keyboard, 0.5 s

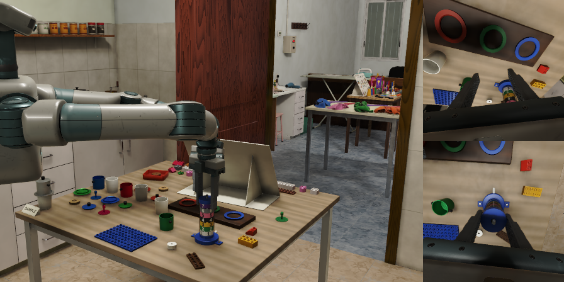R -14 569 1483, 0 100 0, 75 0 -66, 56. L -22 583 1676, -7 94 -33, 98 0 -20, 71. Base. Camera 710, 0 23 97, 100 -1 0

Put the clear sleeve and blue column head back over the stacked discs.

R> f1 z24
